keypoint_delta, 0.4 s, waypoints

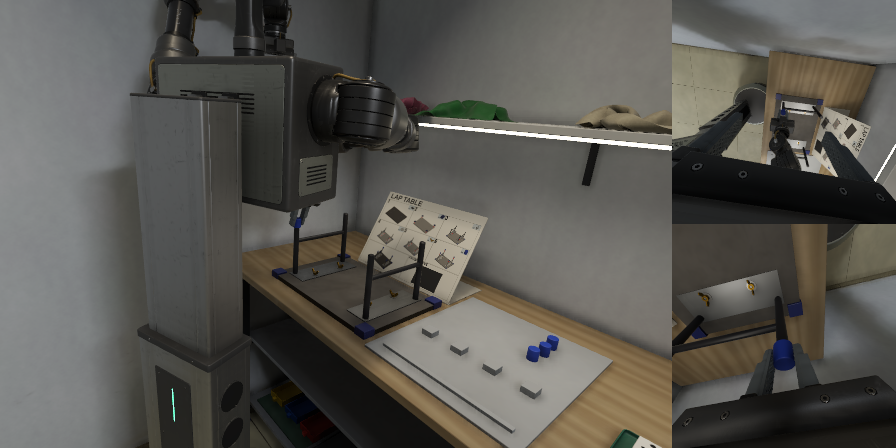R -105 369 1240, -22 94 26, -77 0 -63, 26. L -202 -71 1340, 0 100 0, 83 0 55, 110. Base. Camera 573, 2 29 96, 100 -6 0

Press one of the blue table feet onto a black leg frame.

R501511500480500483519500515 L500500500 B500500500
